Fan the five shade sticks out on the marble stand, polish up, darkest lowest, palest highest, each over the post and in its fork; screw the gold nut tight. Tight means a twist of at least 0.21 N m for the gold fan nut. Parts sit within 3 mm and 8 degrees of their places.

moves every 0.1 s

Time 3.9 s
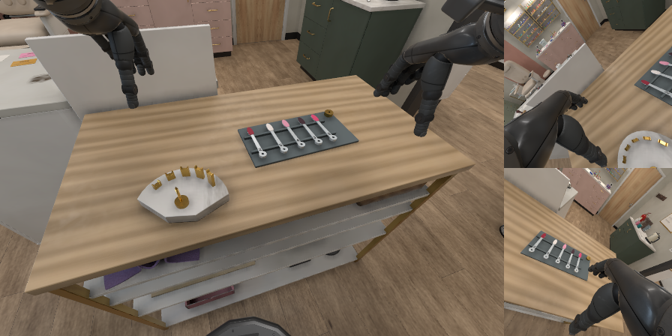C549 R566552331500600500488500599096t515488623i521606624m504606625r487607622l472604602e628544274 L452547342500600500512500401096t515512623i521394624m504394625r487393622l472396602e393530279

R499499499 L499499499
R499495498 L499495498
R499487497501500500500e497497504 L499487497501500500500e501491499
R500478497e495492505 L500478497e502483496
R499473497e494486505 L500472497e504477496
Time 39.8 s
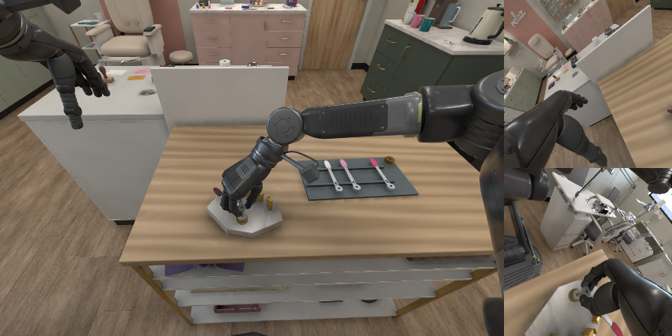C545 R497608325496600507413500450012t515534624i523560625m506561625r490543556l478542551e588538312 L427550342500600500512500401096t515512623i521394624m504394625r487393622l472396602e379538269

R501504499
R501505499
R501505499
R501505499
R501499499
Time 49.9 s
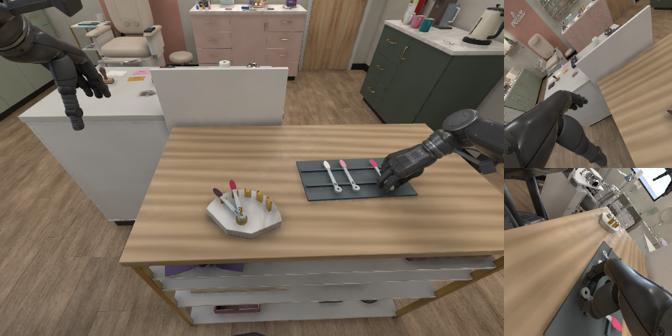C545 R607623356498600510402500478023t515528624i524566626m506566625r490540566l478539559e621555288 L427550342500600500512500401096t515512623i521394624m504394625r487393622l472396602e379538269

Rt500505500i500494500m500495500
Rt500505500i500494500m500495500
Rt500505500i500494500m500495500
Rt500500499i500498500m500495500
Rt501507498i499496499m500498499
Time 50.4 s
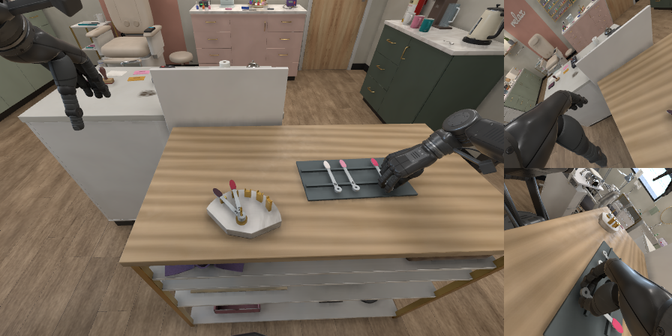C545 R607623356498600510402500478015t515530625i524560626m506560626r490540566l478539559e621555288 L427550342500600500512500401096t515512623i521394624m504394625r487393622l472396602e379538269

Rt502514495i499494497m500496497r500500497l501500498
Rt502518495i499493497m500495497
Rt501513496i499494497m500495497r500500497l501501497
R499497499t501512497i498493498m499494498r500500497
R499494499l501500498
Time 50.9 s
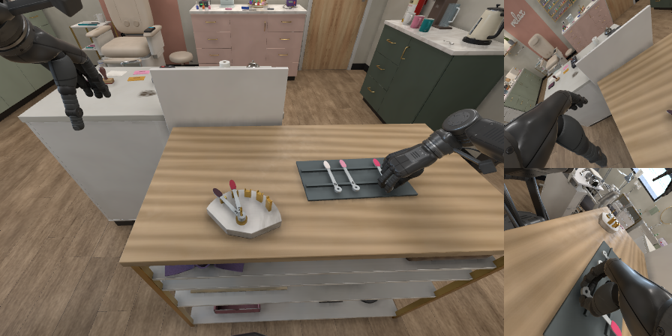C545 R607623356498600510402500478012t515533624i524560626m506561625r490540562l479540556e621555288 L427550342500600500512500401096t515512623i521394624m504394625r487393622l472396602e379538269

R499490499i498492498r500500497l500500498
R498482498t501513496m500494497r500500497l500500498
R495474497l500500498
R482470494500501500500t501514496r500501497l500501498e507485490
R467471491l500501498
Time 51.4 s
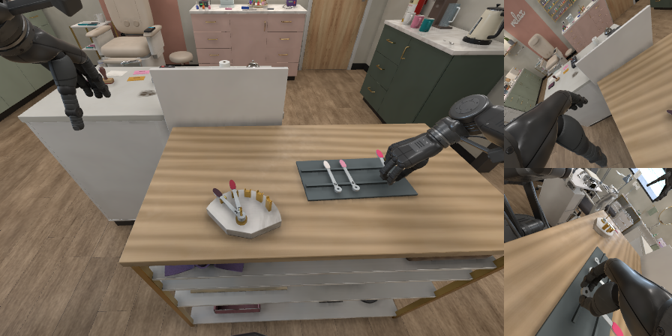C545 R602612354498600510402500479012t515533624i524559626m506560625r490540558l478541553e623551285 L427550342500600500512500401096t515512623i521394624m504394625r487393622l472396602e378538269

R455477487500502500500l500501498
R449483485500503500500t501515495i498491497m500493497r500501499
R447487484500503500500t501516495l500501499
R447488485500503501500t501517494r500501499e502494495 Le500501500
R447488485500503501500r500501499e499493499
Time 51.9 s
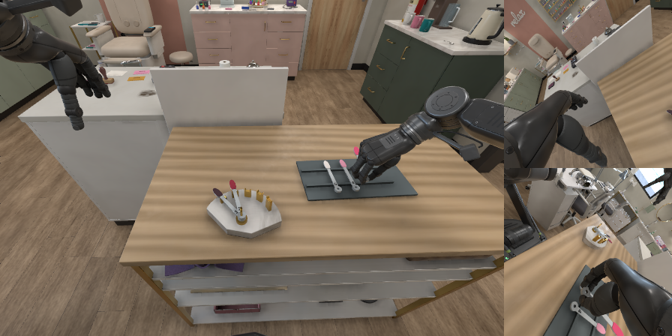C545 R576605348499600510401500484012t515533624i524559626m506560625r490542556l478542551e627547279 L427550342500600500512500401096t515512623i521394624m504394625r487393622l472396602e379538269

R446488484500503501500r500502499e498493502
R446490484500503500500e496493505
R447491485e493490509
R446493484500502501500
R446494484500503501500
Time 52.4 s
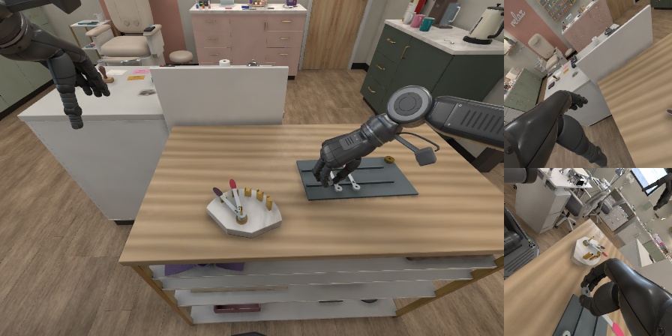C545 R548600340499600510401500489011t515533624i524559626m506560625r490543556l478542551e624542283 L427550342500600500512500401096t515512623i521394624m504394625r487393622l472396602e379538269

R446497484500503501500
R447498485501503500500t500516495i499490496e482487520
R446499484501503500500e476483523
R447498484500503501500e472482524
R446499484500503501500e468483525
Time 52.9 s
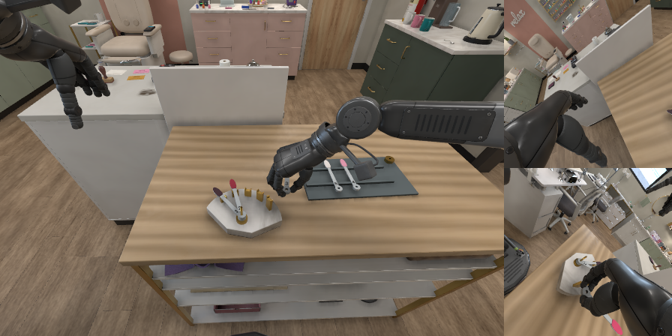C545 R520600332500600510400500494011t514533624i525558625m506560625r490543556l478542551e613535295 L427550342500600500512500401096t515512623i521394624m504394625r487393622l472396602e379538269

R447498485500503501500e465481524
R451500485500502500500
R455500487
R465503489501501501500
R477505492
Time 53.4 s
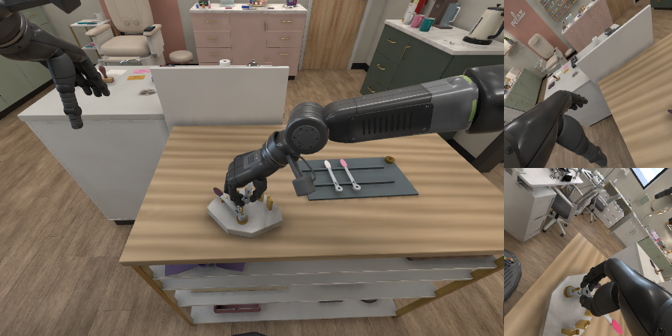C545 R498601326500599510400500497011t514533624i525558625m506560625r490543556l478542551e594527306 L427550342500600500512500401096t515512623i521394624m504394625r487393622l472396602e379538269

R489506495e486495505
R497506498500500500500
R501503500
Rt503517494
R501500499
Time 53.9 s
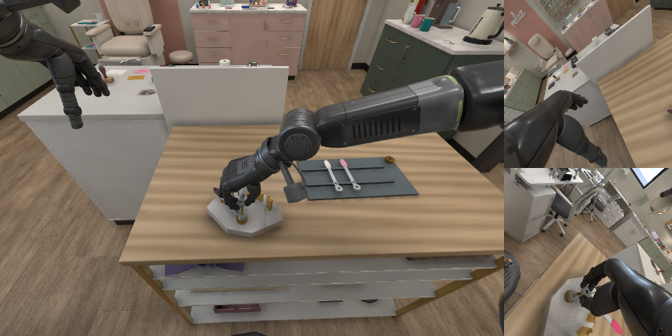C545 R496603325500599510400500497011t514533624i525558625m506560625r490543556l478542551e590526307 L427550342500600500512500401096t515512623i521394624m504394625r487393622l472396602e379538269

hold
hold
hold
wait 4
R501500500499498500500
R501501500498495500500
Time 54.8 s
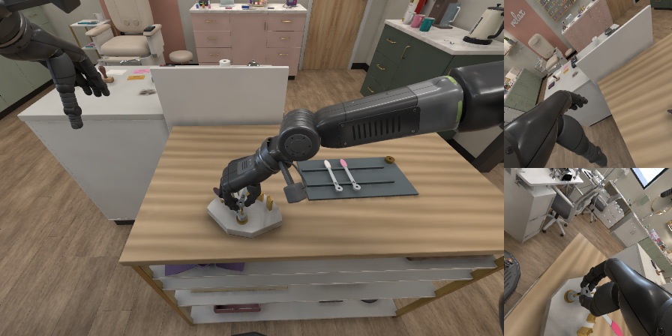C545 R496603325500600510400500496011t515533624i525558625m506560625r490543556l478542551e591527308 L427550342500600500512500401096t515512623i521394624m504394625r487393622l472396602e379538269

R501502500499496501500
R501504499
R501505499
R500505499
R500505499
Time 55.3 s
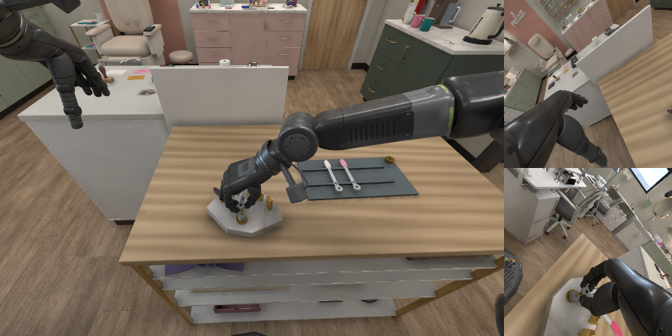C545 R496606326499600509400499493011t515533624i525558625m506560625r490543556l478542551e591530309 L427550342500600500512500401096t515512623i521394624m504394625r487393622l472396602e379538269

R501505499
R501499499
hold
R500498500
hold
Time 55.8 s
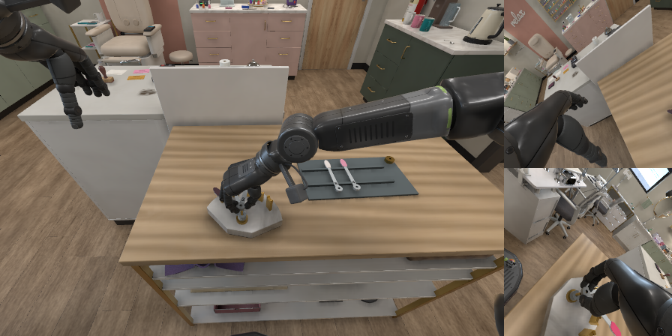C545 R496606325499600509400499493011t515533624i525558625m506560625r490543556l478542551e591531309 L427550342500600500512500401096t515512623i521394624m504394625r487393622l472396602e379538269

hold
hold
hold
R501499499
R502499499499499500500
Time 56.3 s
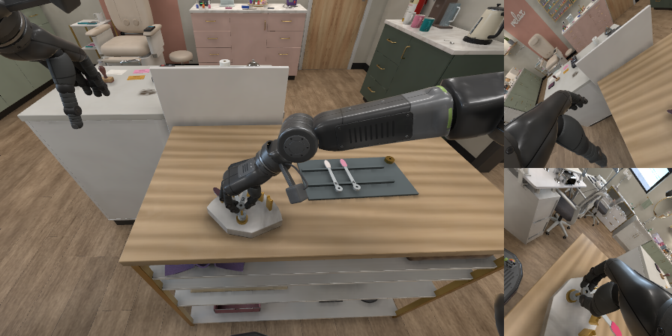C545 R496606326499600509400499492011t515533624i525558625m506560625r490543556l478542551e591530309 L427550342500600500512500401096t515512623i521394624m504394625r487393622l472396602e379538269

R502500499
R502503499
R501504499
R501504499
R500504499
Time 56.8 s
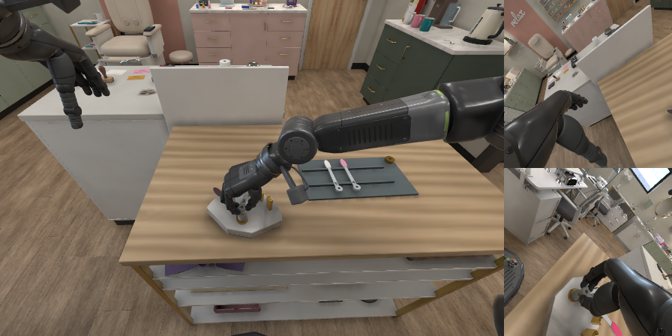C545 R496608325499600508400499492011t515533624i525558625m506560625r490543556l478542551e591532309 L427550342500600500512500401096t515512623i521394624m504394625r487393622l472396602e379538269

R500505499
R501505499
R501504499
R501504499
R501504499
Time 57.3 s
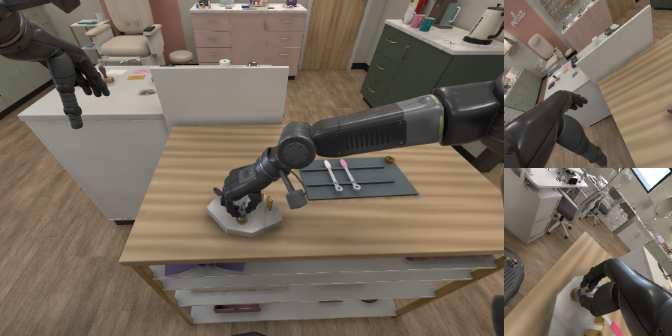C545 R496611325499600508400499492011t515533624i525558625m506560625r490543556l478542551e591533310 L427550342500600500512500401096t515512623i521394624m504394625r487393622l472396602e379538269

R501505499
R501505499
R500504499
R500503500
R501502499
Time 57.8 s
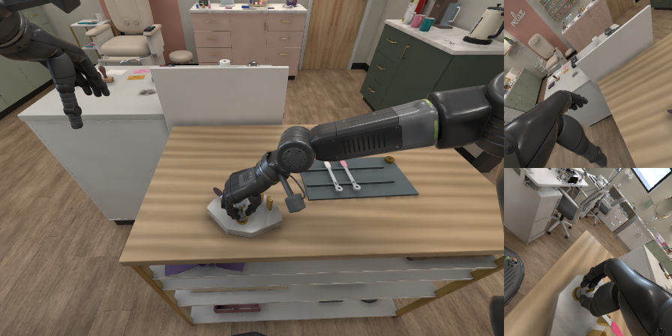C545 R496613326499600508400499492011t515533624i525558625m506560625r490543556l478542551e590535310 L427550342500600500512500401096t515512623i521394624m504394625r487393622l472396602e379538269

R501500499
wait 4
R502500499
hold
hold
hold
Rt500508498i498495499m500496499
Rt500499500i500499500m500499500
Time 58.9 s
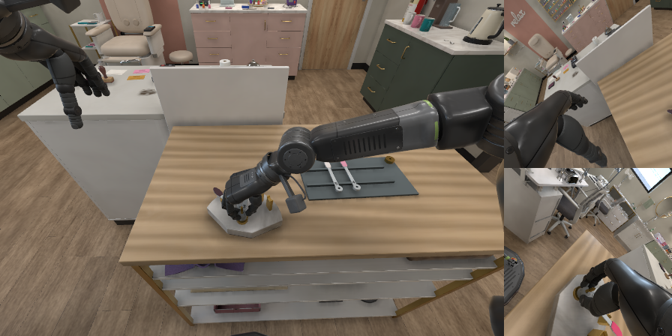C545 R496613325499600508400499492011t515533624i525559625m506560625r490543556l478542551e591535310 L427550342500600500512500401096t515512623i521394624m504394625r487393622l472396602e379538269

Ri500501500m500501500
Rt500499500i500501500m500502500
Rt500499500i500502500m500502500
Rt500498500i500502500m500503500
Rt500495500i500507499m500505500r500498504l501498502
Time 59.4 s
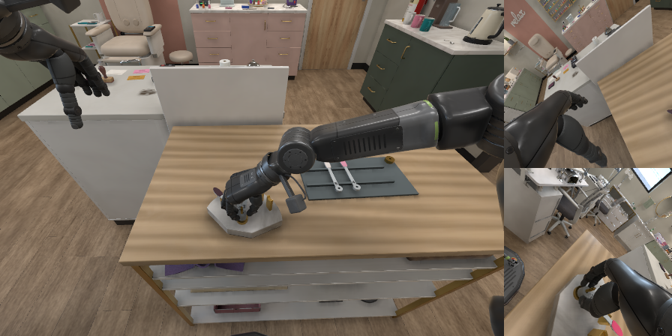C545 R497614325499600508400499492018t515530624i525562626m506564625r490543556l478542551e591535310 L427550342500600500512500401096t515512623i521394624m504394625r487393622l472396602e379538269

Ri499508499m500505500l500499503
Ri499505500m500503500r500498507l501498505
Rl500499503
R501495499
R501489499i500499500r500500502l500500502
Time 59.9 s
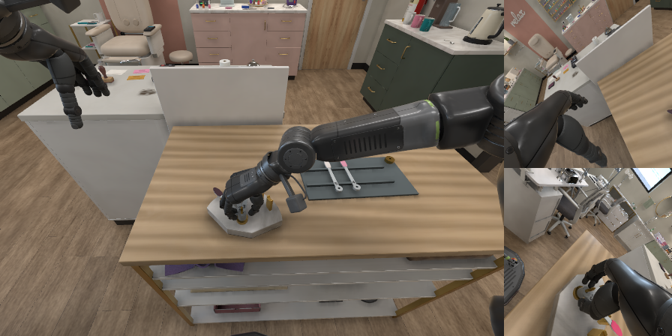C545 R497613325499600508400499492026t515526624i524568625m506568625r490541563l478540556e591535310 L427550342500600500512500401096t515512623i521394624m504394625r487393622l472396602e379538269

R501480499r500500502l500500503e501489496
R500470499l500500502
R511469503r500500502l500500502
R530478510
R547490515500499500500e538511480
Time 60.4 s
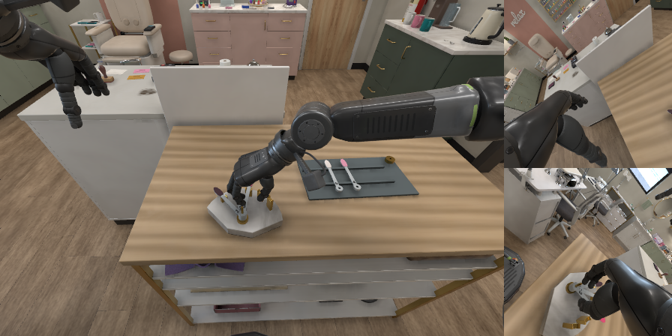C545 R505601328499600508400499492026t515526624i524567625m506568625r490541566l478540559e598532306 L427550341500600500512500401096t515512623i521394624m504394625r487393622l472396602e380538269

R554498518501497500500l501499501e538514478
R554501518501497499500
R554504518500497499500
R553506518500497500500
R553508518500497500500e521514481
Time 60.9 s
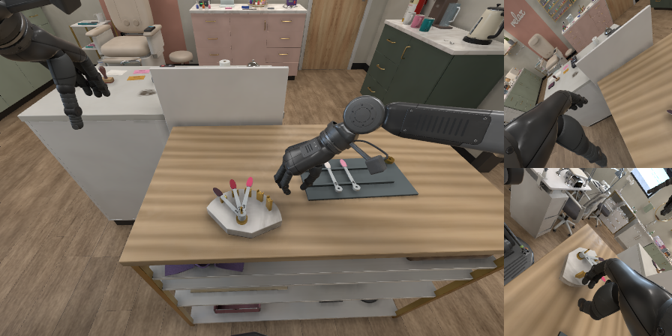C545 R532603338498600509401499486026t515526624i524567625m506568625r490541566l479539560e615541294 L427550342500600500512500401096t515512623i521394624m504394625r487393622l472396602e379538269

R553509518500497499500
R552509518501497499500
R552510518501497499500
R553511518500497499500e508508491
R552511517500497500500e505506494
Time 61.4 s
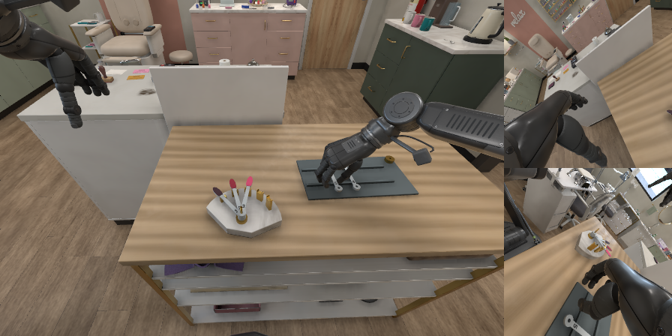C545 R559608348498600509402500481026t515526624i524567625m506568625r490541566l479539560e622547287 L427549342500600500512500401096t515512623i521394624m504394625r487393622l472396602e379538269

R552510518500497500500e502506498
R548510516e500507501
R539510513501499499500e499505502
R527509509501499499500
R516509505
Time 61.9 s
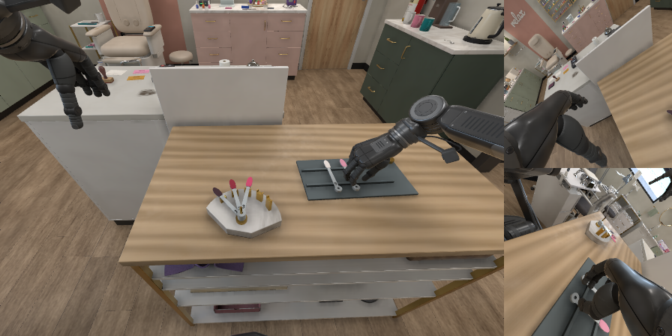C545 R580614355497600510402499478026t515526624i524567625m506568625r490541566l479539560e622550286 L427550342500600500512500401096t515512623i521394624m504394625r487393622l472396602e379538269

R508508502
R503506500
R500503500
R499502499
hold
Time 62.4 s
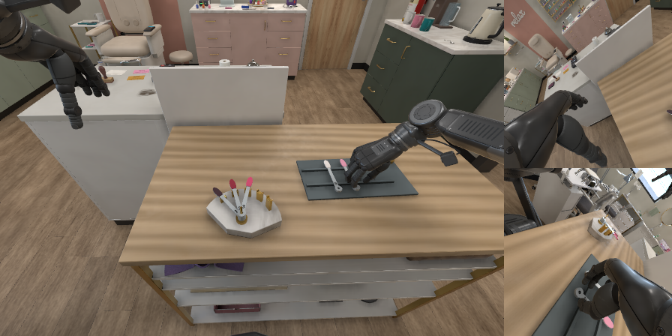C545 R581617355498600510402500478026t515526624i524567625m506568625r490541566l479539560e622551287 L427550342500600500512500401096t515512623i521394624m504394625r487393622l472396602e379538269

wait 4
R499498499
hold
hold
R499499499
hold
R499500499
R499503498
R500507498500501500500
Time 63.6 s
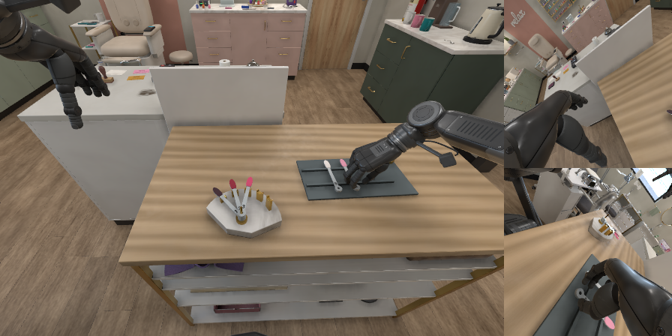C545 R581618355498600509402500478026t515526624i524567625m506568625r490541566l479539560e622552287 L427550342500600500512500401096t515512623i521394624m504394625r487393622l472396602e379538269

R500510498
R500511498
R500508499
R500504499
hold
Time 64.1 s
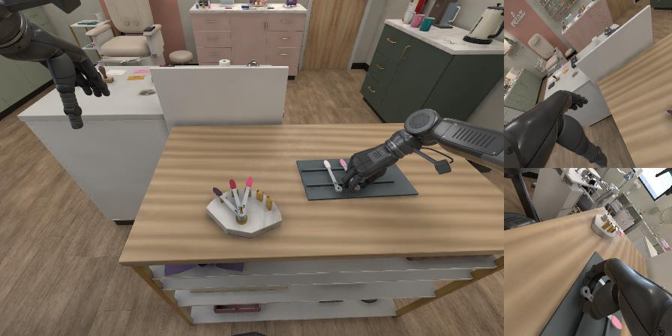C545 R581623355498600509402500479026t515526624i524567625m506568625r490541566l479539560e621553287 L427550342500600500512500401096t515512623i521394624m504394625r487393622l472396602e379538269

hold
hold
Rt500504500i500495500m500495500
hold
Rt500504500i500495500m500495500
Rt500504500i500495500m500495500
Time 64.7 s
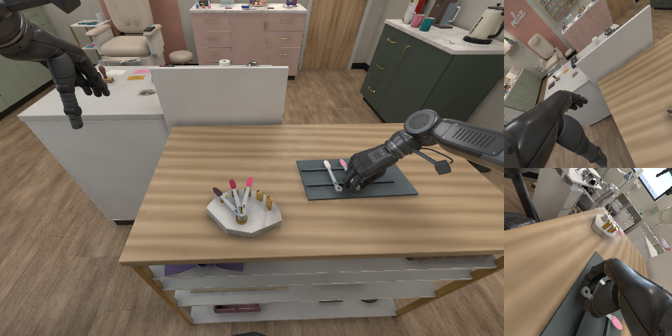C545 R581623355498600509402500479017t515530624i524562625m506563625r490541566l479539560e621553287 L427550342500600500512500401096t515512623i521394624m504394625r487393622l472396602e379538269

Ri500495500m500495500
Rt500499500i499494500m500495500
Rt500504499i499498499m500499499
Rt501512497i499496498m500497498r500500498l500500498
Rt502519494i499495497m500495497r500500497
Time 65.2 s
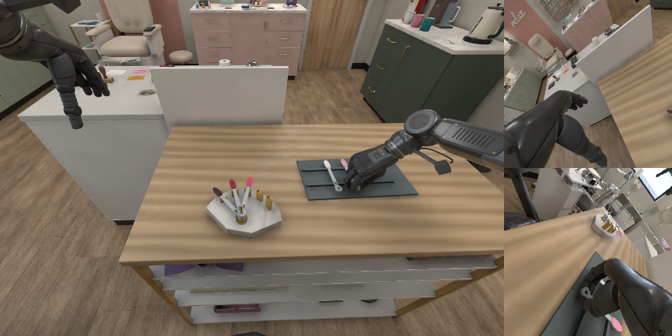C545 R581623355498600509402500479013t515531624i524560625m506560625r490541565l479539559e621553287 L427550342500600500512500401096t515512623i521394624m504394625r487393622l472396602e379538269

Rt502518494i499493497m500493497l501500497
Ri498491497m500492496r500500497l501501497
Rt501515495i498490497m500491496r500500497
R499496499l500500498
R499493499r499500497l500500498
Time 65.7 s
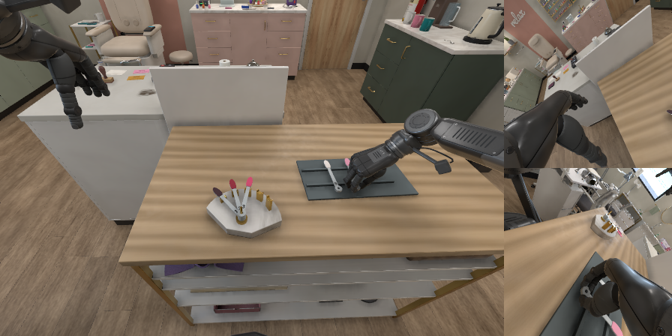C545 R581622355498600509402500479012t516533624i524560625m507560625r491541561l479539555e621553287 L427550342500600500512500401096t515512623i521394624m504394625r487393622l472396602e379538269

R499486499
R498478499i498491497m499492497r500500497l500501498
R490470496500501500500e503487495
R477467491500504500500
R464468487500507500500t500515495r500501498l500501498
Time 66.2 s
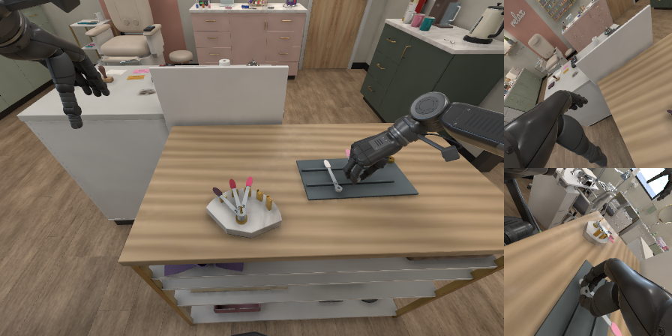C545 R575609353498600510402500482011t516533624i524560625m506560625r491540558l479540553e623549285 L427549341500600500512500401096t515512623i521394624m504394625r487393622l472396602e379538269

R455473484500510500500
R451479482500512500500
R450484481500512500500r499501499l500501499e499489498
R448487481500512501500e497488502
R448490481500512501500e493487507
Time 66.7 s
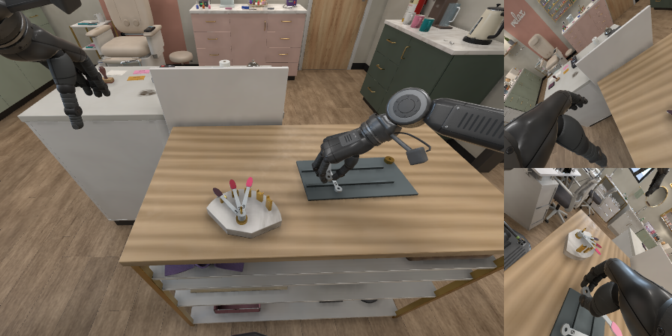C545 R550601344501600510400500503011t515533624i524560625m506560625r490542556l478542551e624544284 L427550342500600500512500401096t515512623i521394624m504394625r487393622l472396602e379538269

R448494481500512500500e490487511
R447496481500512500500e486484515
R447498480500512501500e480481519
R447498480500512501500
R448498481500513501500
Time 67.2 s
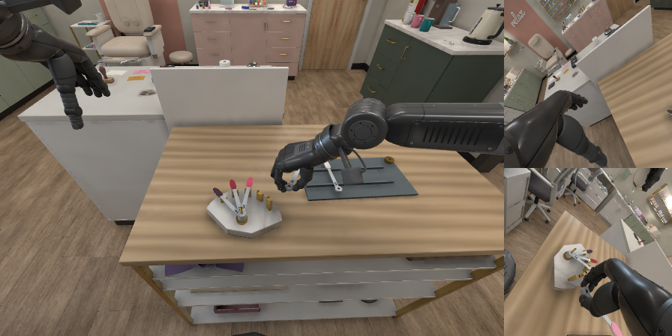C545 R522600335503600509403500524011t515533624i524560625m506560625r490542556l478542551e615535292 L427550342500600500512500401096t515512623i521394624m504394625r487393622l472396602e379538269

R448499481500513500500
R450499481500511500500e457476525
R452499482500509501500
R461501486500507501500
R472505488
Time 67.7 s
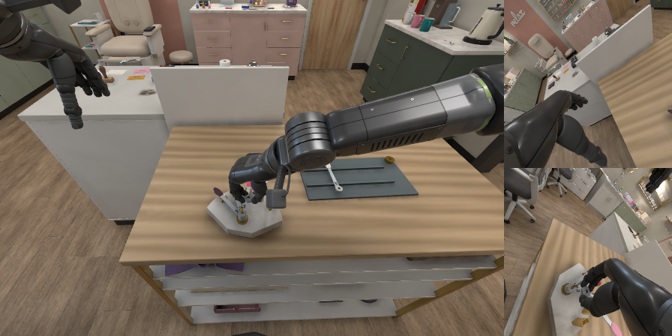C545 R499600327504600509408501539011t515533624i524560625m506560625r490542556l478542551e594525305 L427550342500600500512500401096t515512623i521394624m504394625r487393622l472396602e380538269

R484507493
R494507496
R499504499
R501502499
hold
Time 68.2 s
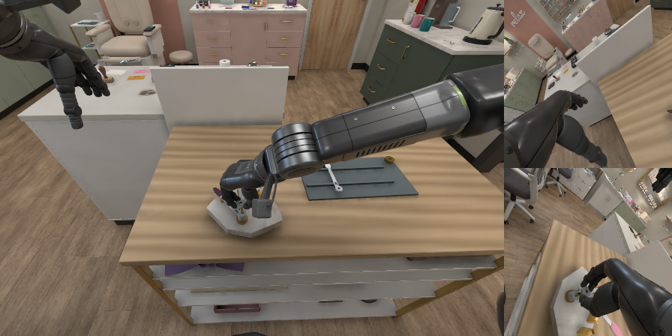C545 R496603325504600509408500540011t515533624i524560625m506560625r490542556l478542551e590527308 L427550342500600500512500401096t515512623i521394624m504394625r487393622l472396602e379538269

R501499499
Rt499515495m500492496r500501500
hold
hold
hold
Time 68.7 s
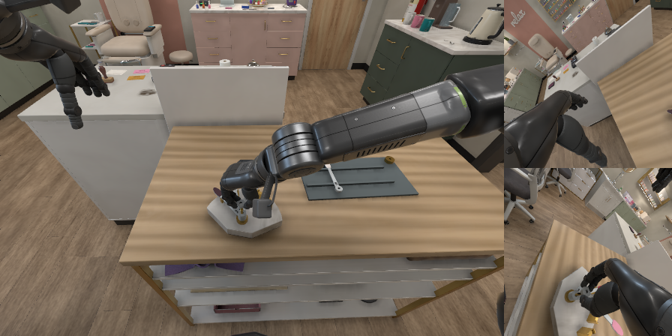C545 R496603325504600509408500540011t514533624i524559625m506560625r490543556l478542551e590527308 L427550342500600500512500401096t515512623i521394624m504394625r487393622l472396602e379538269

hold
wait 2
R501500499499500501500
R501502499498499502500
R502503499
R502504499e499499500
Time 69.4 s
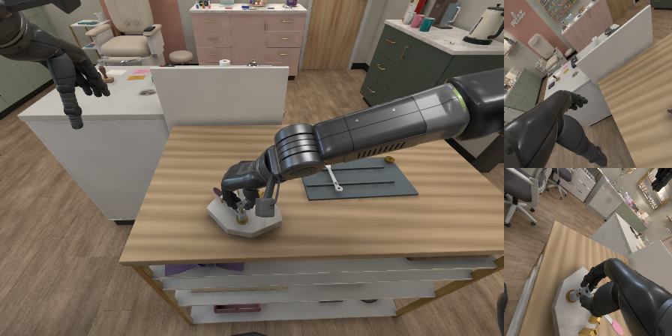C545 R496604325502600507408499539011t514533624i524559625m506560625r490543556l478542551e591528308 L427550342500600500512500401096t515512623i521394624m504394625r487393622l472396602e379538269

R501504499e497500501
R500504499
R500504499
R501505500
R501505500
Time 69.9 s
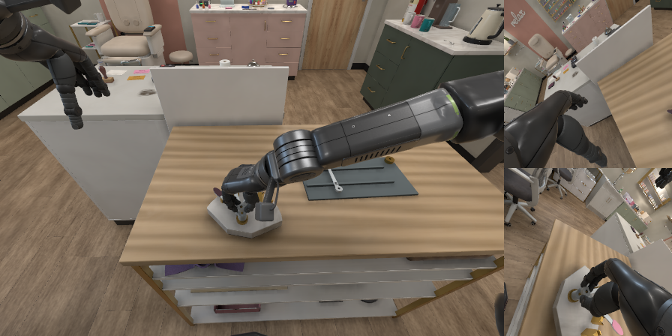C545 R496607325502600507408499539011t514533624i524559625m506560625r490543556l478542551e590529309 L427550342500600500512500401096t515512623i521394624m504394625r487393622l472396602e379538269

R501504499
R501504499
R501504499t501515495
R501504499
R501504499
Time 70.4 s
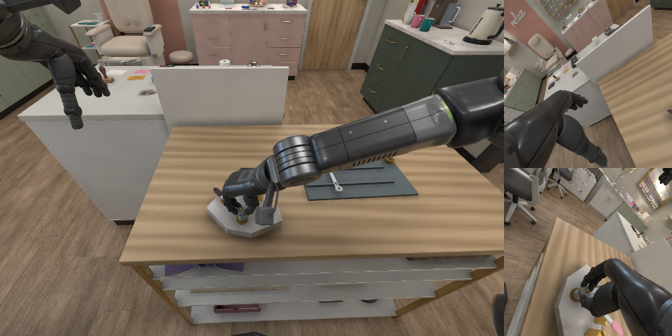C545 R496610325502600507408499539011t514533624i524559625m506560625r490543556l478542551e590531309 L427550342500600500512500401096t515512623i521394624m504394625r487393622l472396602e379538269

R501505499
R500504499
hold
hold
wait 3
R502499500
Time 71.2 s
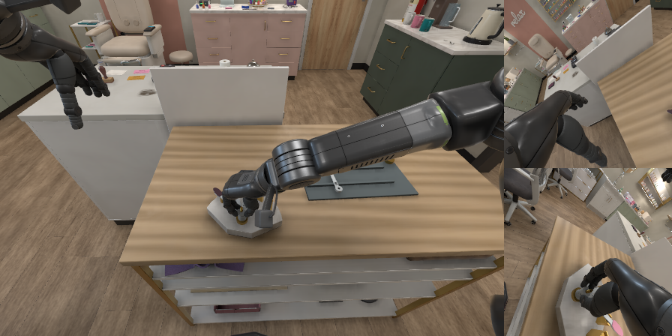C545 R496612325502600507408499539011t514533624i524559625m506560625r490543556l478542551e590532310 L427550342500600500512500401096t515512623i521394624m504394625r487393622l472396602e379538269

hold
hold
hold
Rt501508498i499495498m500495498
Rt500501500i500499500m500499500
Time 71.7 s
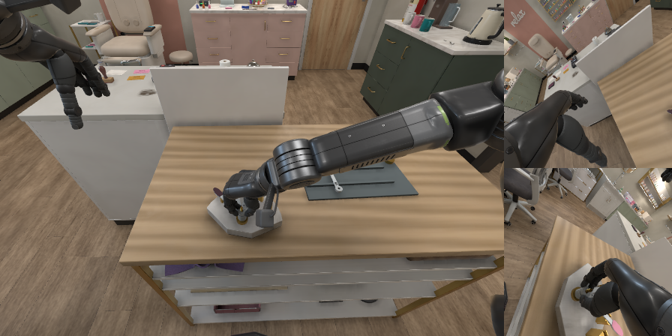C545 R496612326502600507408499539012t515532624i524559625m506560625r490543556l478542551e590532310 L427550342500600500512500401096t515512623i521394624m504394625r487393622l472396602e379538269

Rt500499500i500501500m500501500
Rt500499500i500502500m500502500
Rt500499500i500502500m500502500
Rt500498500i500503500m500503500
Rt500495500i500506500m500506500r500498502l500499501
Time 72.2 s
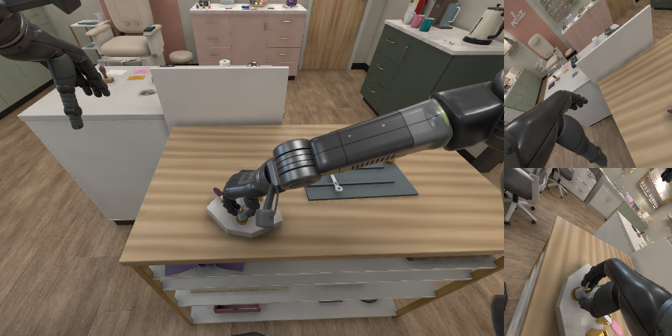C545 R496612326502600507408499539018t515530624i524563626m506563625r490543556l478542551e590532310 L427550342500600500512500401096t515512623i521394624m504394625r487393622l472396602e379538269

Ri499505500m500505500r500498506l501498505
Rt500498500r500500505l500498504
Rr500499503l501498504
R501496499r500500502l500499504
R501491499r500500502
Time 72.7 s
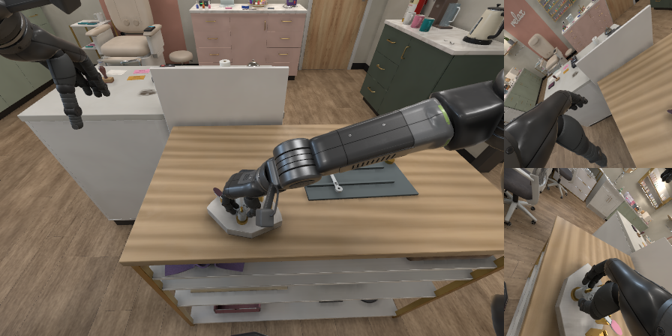C545 R496611325502600507408499539026t515527624i524567626m506567625r490541562l478539557e590532310 L427550342500600500512500401096t515512623i521394624m504394625r487393622l472396602e379538269

R501482499r500500502
R502472499r500500502l501500502
R512471503500498500500r500500502
R530482511500495500500r500500502e528492481
R546493517500491500500e539505477
